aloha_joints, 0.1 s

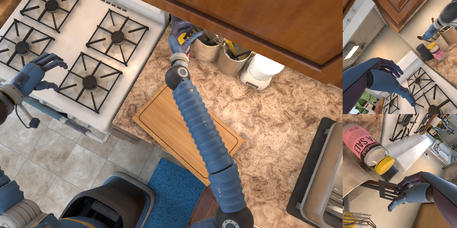R joints 134 26 -107 82 52 -32 -24, 1031 -47 266, 95 -26 -16, 24 96 -16, 33, tips 15 18 144, 23 65 142, 6 66 142, -11 66 137. L joints 132 59 -68 121 72 -93 58, 626 274 330, 41 0 -91, -91 0 -41, 70, tips 15 1 143, 23 -84 142, 6 -84 142, -10 -85 137. Torso joints 169. Camera 563 -197 1049, 17 10 -98, 46 -89 -1
[2.298, 1.023, -1.179, 2.106, 1.254, -1.619, 1.014, 0.60, 0.015, 0.001, 0.143, 0.023, -0.084, 0.142, 0.006, -0.084, 0.142, -0.010, -0.085, 0.137, 2.330, 0.456, -1.872, 1.431, 0.913, -0.567, -0.426, 0.28, 0.015, 0.018, 0.144, 0.023, 0.065, 0.142, 0.006, 0.066, 0.142, -0.011, 0.066, 0.137, 0.169]

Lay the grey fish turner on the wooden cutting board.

[2.299, 1.023, -1.178, 2.105, 1.255, -1.619, 1.014, 0.61, 0.015, 0.002, 0.142, 0.023, -0.084, 0.142, 0.006, -0.084, 0.142, -0.010, -0.086, 0.137, 2.350, 0.458, -1.867, 1.481, 0.886, -0.602, -0.370, 0.28, 0.015, 0.017, 0.144, 0.023, 0.065, 0.142, 0.006, 0.065, 0.142, -0.011, 0.066, 0.137, 0.168]
